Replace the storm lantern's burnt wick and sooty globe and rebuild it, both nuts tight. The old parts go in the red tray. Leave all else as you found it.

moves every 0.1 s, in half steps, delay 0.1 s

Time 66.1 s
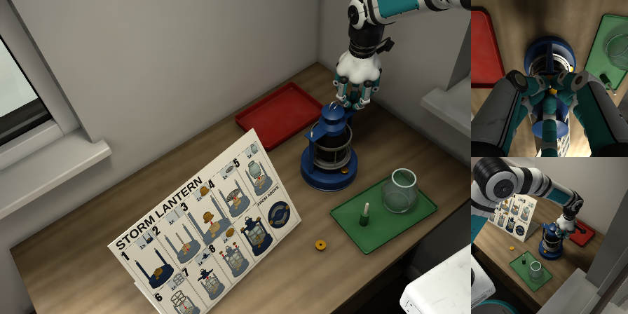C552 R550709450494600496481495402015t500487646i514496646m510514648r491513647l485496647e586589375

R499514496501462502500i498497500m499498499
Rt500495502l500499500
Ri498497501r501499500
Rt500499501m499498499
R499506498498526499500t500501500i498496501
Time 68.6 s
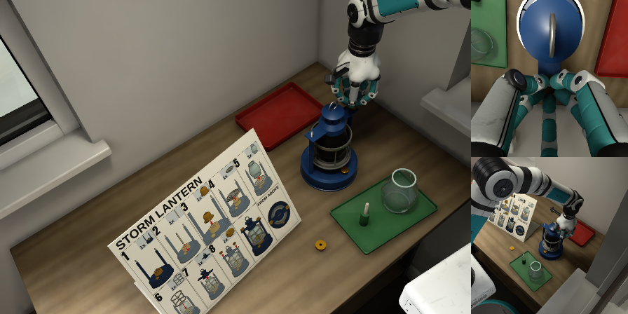C552 R550708450494600496535506594013t500485646i514495646m509512647r491512647l486496646e586588375

R502500499494602495500
R503498497495602497500
R503498497495604497500
R503498497494604495500m500500499
R502500499493602496500
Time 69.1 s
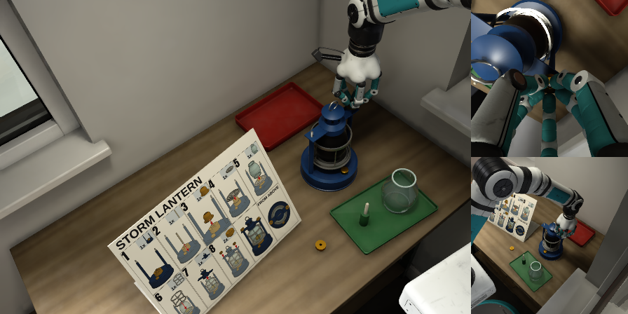C552 R550708450494600496597506523014t500485646i514495646m509512647r491512647l486496646e586588375

R500502500495602497500
R502506499495590497500
R501518498499518498500
R501532498502440501500m500502501
R499536498506402505500r499503501
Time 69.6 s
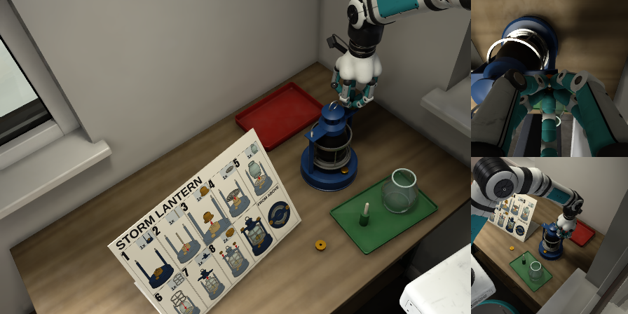C552 R550709450495600496595504470011t500485646i514495646m508510645r492510645l486495646e586589375

R499536498506394505500m501504503r499504502l499500501
R501536498504394505500m502504504r499505503
R501534498504394505500m503505505r499506504l498500503
R501534498504394505500i500499501m504506505
R499534498505392503500r499508505l497501503
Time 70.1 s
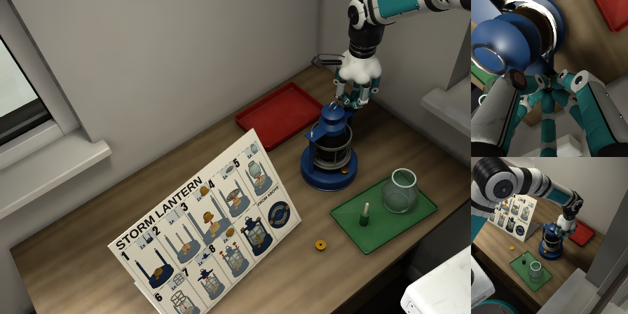C552 R550709450494600497579507562009t500485646i514496646m506509644r492508644l488494645e586589376

R499536498506392505500m505508505r498509505l496501503
R499530498504394505500l495501504
R499522498503394503500m506509506r498510506l494501505
R499518498503394503500m506509506r497511506l493501505
R499518498504394505500m506510506r497511506l492501505
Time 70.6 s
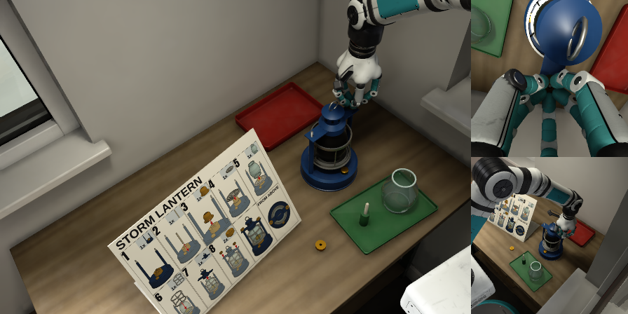C552 R550709450495600497492503600010t500485646i514495647m507510646r493509645l489496645e586589375

R500520500504394505500m506509505r496512505l491500504
R500520500504394505500
R500520500504394505500m506509504r496512505l490499504
R499520498504394505500r495512505
R499520498506394505500m506509504l489499505
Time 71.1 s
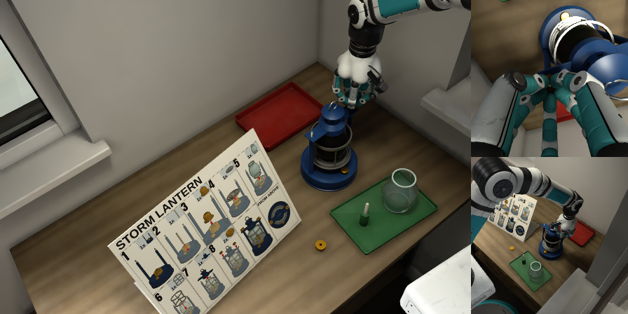C552 R550709450494600497413497550012t500485646i514495647m509511647r493511646l489497645e586589375

R499520498505394503500l488498505
R499518498503394503500m502504501r494512505
R499518496503394503500m498497498r493511506l486498506
R499518496506394505500m498495498r492511506l486497506
R499518496506394505500m497495498r492511506l485497507
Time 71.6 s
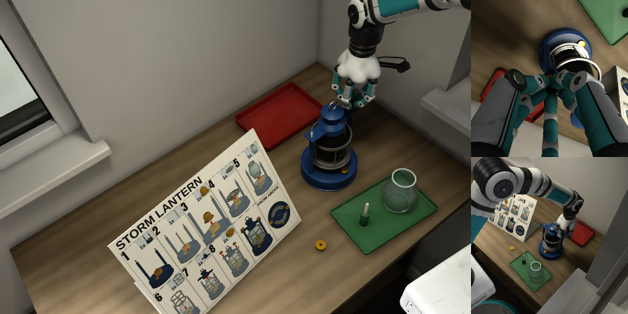C552 R550709450494600497410493456017t500485646i514495647m512517649r493512646l489497645e586589375

R499518498503394503500i501501499
R499518498503394503500r492511506l485496507
R499518496505394503500i501500500m499499499l484496506
R499518496505394503500l484495506
R499518496503412503500r492511505l484495506
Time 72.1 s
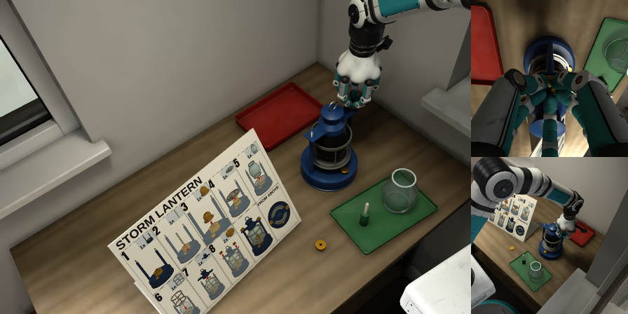C552 R550709450494600497486496401014t500485646i514496646m509513647r492512647l486497646e586589375

R501518496502454501500l498498501
Rl509502496
R501518496500496500500l511503496
Ri499499501m500498500l508502497
Ri499498501
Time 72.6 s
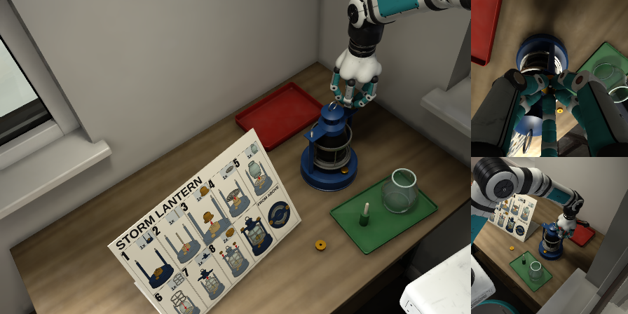C552 R550709450494600496516497401015t500485646i515496646m508513647r490512646l483495648e586589375

R501512496499518498500l502500499
R501498496497558497500m501497499r494511506
R501488496495590497500
R501488496495602497500r502497499
R501494496494604495500i500501500m499500500r503493497
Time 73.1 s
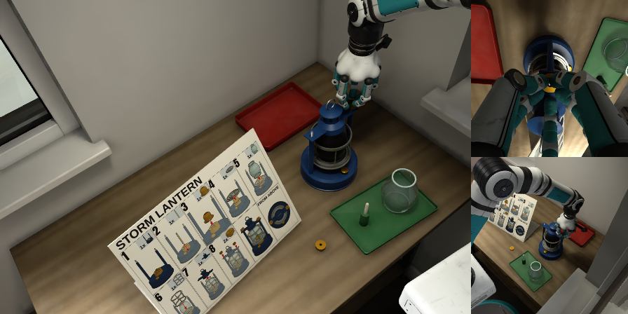C552 R550708450494600496468494405021t500485646i514494647m509511646r486522652l486495647e586588375

R501500498494604495500r505491495
R502502499494602495500m500501500
R502502499493602496500m500501500r502497498
R502500499493604498500
R504500499494604495500
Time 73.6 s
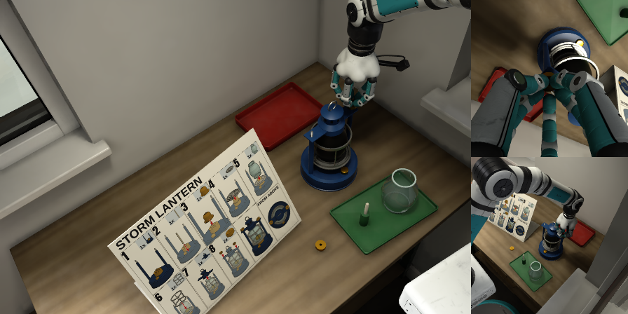C552 R550708450494600496404493474014t500485646i514495647m509512646r491513647l486495647e586588375

R504498499494602495500
R501498498494602495500
R501498498494604495500
R502500499494604495500
R502500499495602497500
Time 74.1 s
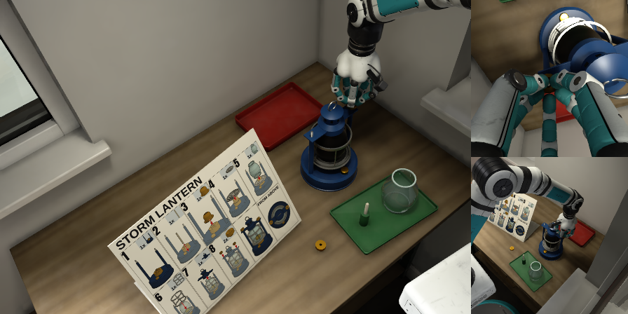C552 R550708450495600496418498558014t500485646i514495647m509512646r491512647l486495647e586588374

R502498499495602497500
R502498499494604495500
R502498499493604496500
R502500499493602498500
R504498499494602495500
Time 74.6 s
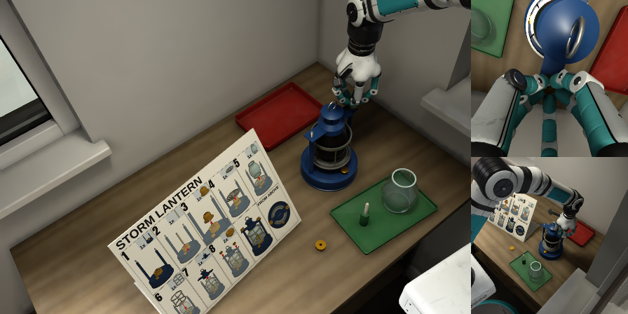C552 R550708450494600496512505599014t500485646i514495647m509512646r491512647l486495647e586588375

R503498497494604495500
R501498498494604495500
R501500498494604495500
R502500499494602495500
R502498499495602497500
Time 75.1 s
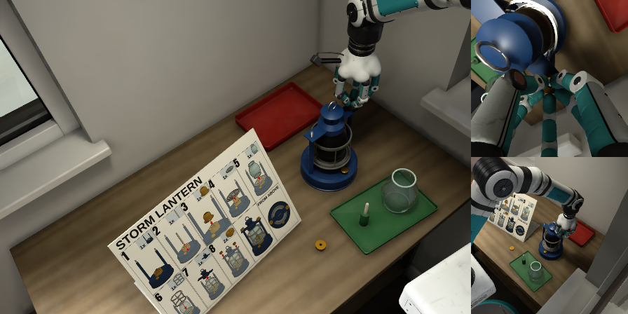C552 R550708450495600496589507545014t500485646i514495647m509512646r491512647l486495647e586588375

R504498499495604497500
R503500497494604495500
R502504499494598495500
R500510500498532499500
R501516498502450501500i501501500
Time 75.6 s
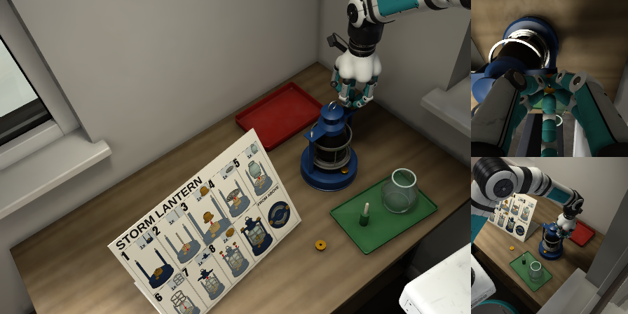C552 R550709450494600496591503459014t500485646i513495646m509512646r491512647l486495647e586588375

R503518497506406505500
R501518498506396505500i503499501
R501516498506394505500m503501502
R499516498504394505500i504499502r501504502
R499516498504394505500i504498502m504502503
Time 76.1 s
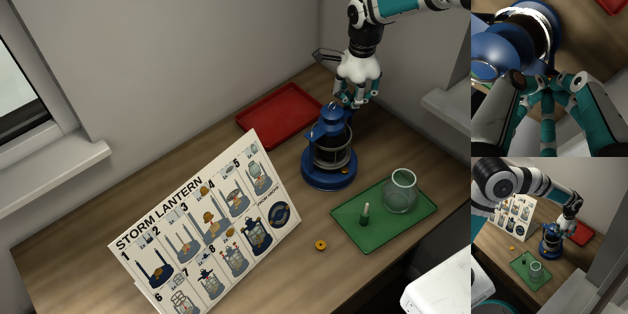C552 R550709450495600497591506542011t500485646i512496645m506511645r491509645l485495647e586589375

R499516498506394505500m505503503r501506503
R499516496506394505500i505498503m505503504
R499516496504394505500m506504504r501507504
R499516498504394505500i505499503m506504504r500508504
R501516498504394505500i502500501m506505504r500509504
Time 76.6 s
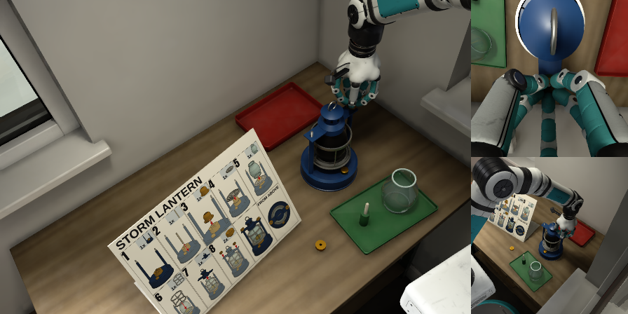C552 R550709450494600497516504599009t500485646i516495648m507510645r492508645l486495646e586589375

R501516496504394505500i498501499m506506504l500501500
R499516496505394503500m506506505r499511505
R499516496505394503500m507506505
R499516496504394505500m506507505r497512505l499501501
R501516496504394505500m506508505r497512506
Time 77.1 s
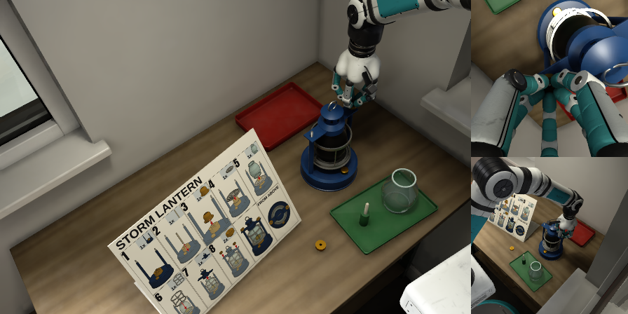C552 R550709450494600497427498569010t500485646i515495647m508510646r493509645l486496646e586589375

R501516496503394503500r496512506
R501516496505394503500m506509505r495512506
R501516496505394503500
R501516496505394503500m506509504r494512505
R501516496505394503500l500499500
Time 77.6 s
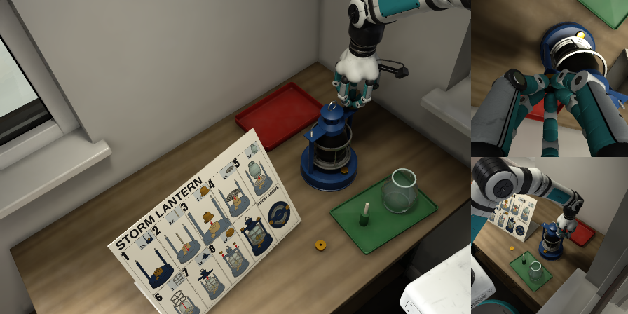C552 R550709450494600497403493478012t500485646i515495647m509511647r494511646l486496647e586589375

R501516496505394503500r493512505
R501516496505394503500r496505503
R501516496506394505500i499499500r501494498
R501516498506394505500m508508505r503491496
R501516498507394504500i498498500m509507505r504492496
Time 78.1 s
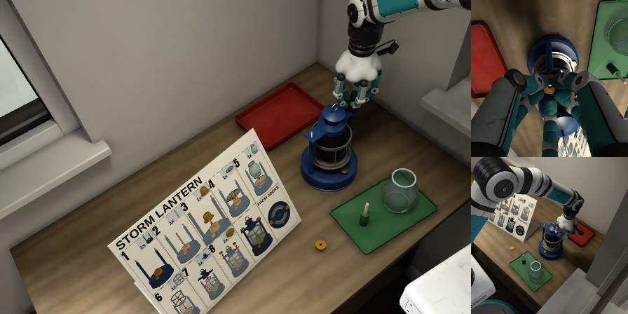C552 R550709450494600495464494407017t500485646i515497647m507512646r489518649l486495647e586589376

R501516498506406505500r502496498
R501516498503444503500m510507506
hold
Ri498497500m510507506
hold
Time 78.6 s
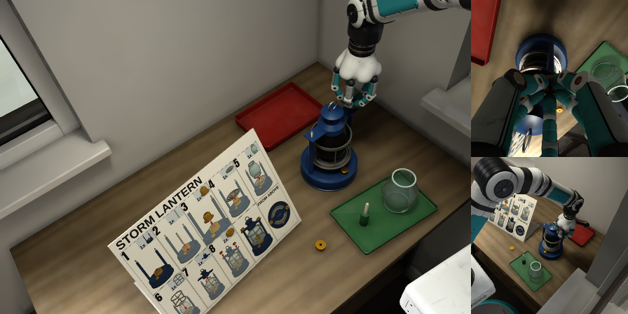C552 R550709450495600496516497401014t500485646i515496647m509513646r492512647l486495647e586589376

R501512498500512500500
R501500498498550499500
R501488498495584497500i499499499
R503488497495600497500m503503502
R503492497495604497500i500501500m495496497
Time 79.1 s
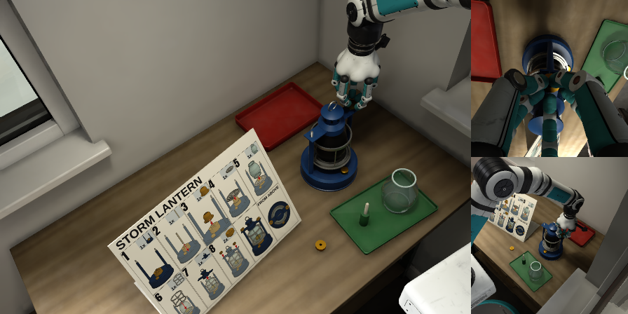C552 R550708450494600496472494404020t500485646i513494646m516518651r491512647l486495647e586589375

R503498497494604495500i501502500m493494496
R502500499494602495500m494495496
R502502499494602495500
R501502498494604495500
R501500498494604495500
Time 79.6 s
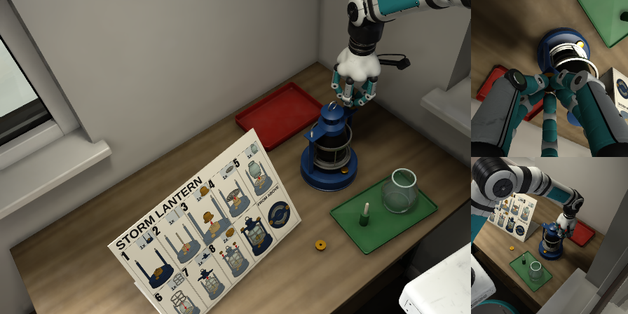C552 R550708450495600496405494470014t500485646i514496646m509513647r491512647l486495647e587588374

R502498499495602497500
R502498499495602497500
R502498499493604496500
R502498499493604496500
R502500499494602495500
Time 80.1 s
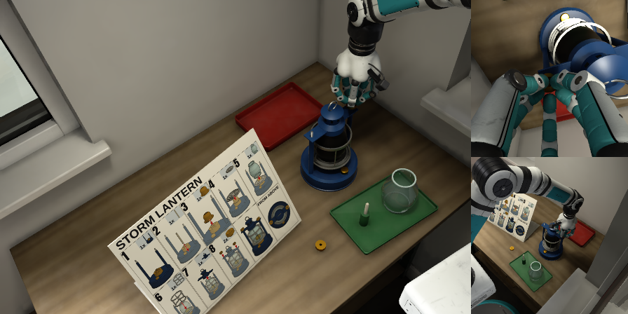C552 R550708450494600496422498563014t500485646i514496646m509513647r491512647l486495647e586588374

R503500497494602495500
R503498497495604497500
R502498499495604497500
R502498499494602495500
R502498499493602496500
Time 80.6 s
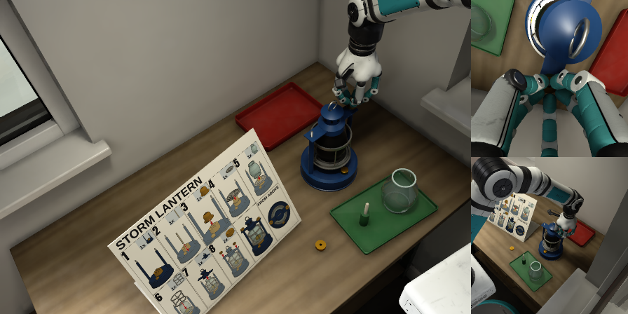C552 R550708450494600496508504600014t500485646i514496646m509513647r491512647l486495647e587588374

R502498499495604497500
R504500499494604495500
R501498498494602495500
R502498499494602495500
R501498498495604497500
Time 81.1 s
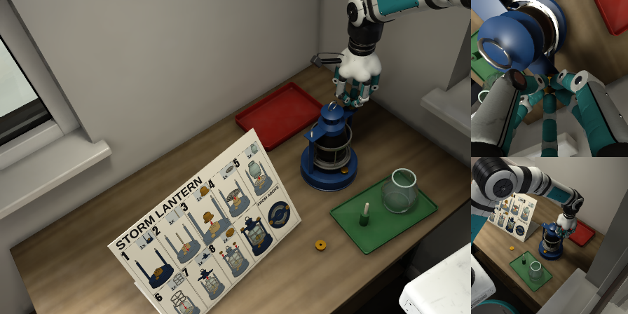C552 R550708450495600496582507557014t500485646i514496646m509513647r491512647l486495647e586588375

R504500499495604497500
R504500499494602495500
R502502499494602495500
R499508498498550499500
R501514498502466501500
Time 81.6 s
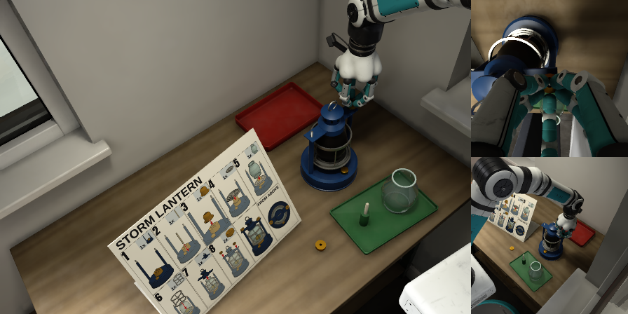C552 R550708450495600496592503460014t500485646i514496646m509513647r491512647l486495647e586588375

R503516497505412503500
R502516499506396505500i501498501
R500514500504394505500i502497502r500504502
R500514500504394505500i503497503r500505503
R499514498506394505500i504496503r500506503
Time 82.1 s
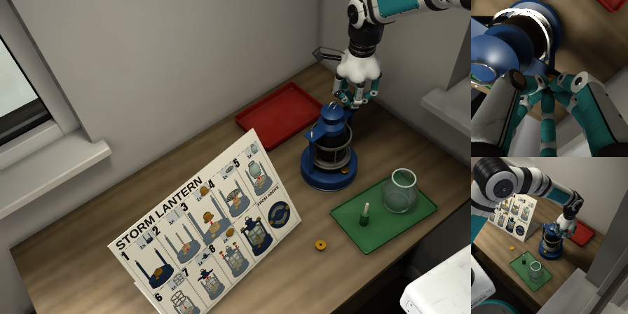C552 R550709450495600496592506538012t500485646i512498645m508513646r492508644l486495647e586589375

R501514496506394505500m501499501r500507504l500501500
R501514496506394505500i505495504r499508504
R499514498504394505500r499509505
R499514498504394505500i505495504
R501514496506394505500i506495504m501499500r498510505
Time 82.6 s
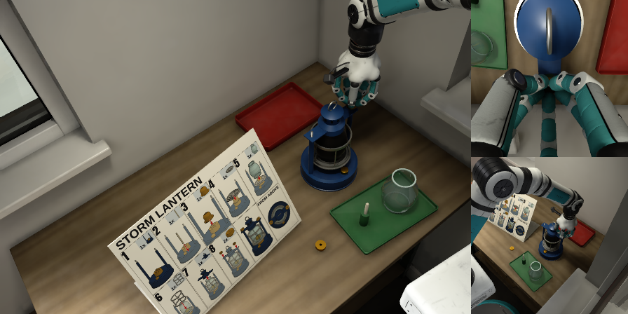C552 R550709450494600496520505598011t500485646i512496646m508512647r492508645l486495647e586589375

R501514496506394505500m501499500r498511505l499501500
R499514496505394503500i507495503r497512505
R499514496503394503500m500500499r497513505l499501500
R501514496503394503500
R501514496506394505500i508495504r496513506
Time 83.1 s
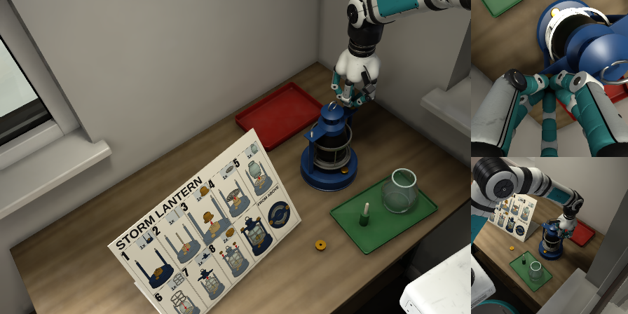C552 R550709450494600496430499571011t500485646i513496646m509512647r493509645l486495646e586589375

R501514496506394505500r495513506
R503514495506394505500m499500500r494513506
R503514495506394505500i508495504r494513506
R503514497505394503500r494513506
R501514498505394503500i509494505r499499500
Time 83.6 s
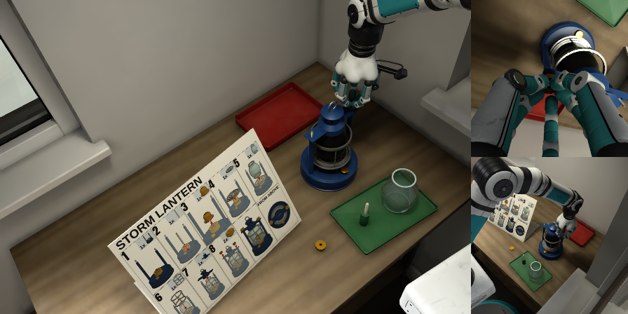C552 R550709450494600496402494482019t500485646i513497645m509512646r489521650l486496646e586589375

R501514498506394505500r502491496
R504514499506394505500t500500501i509493506r503490496l500500501
R504514499506394505500
R502514499506394507500
R502514499506394507500i509491506
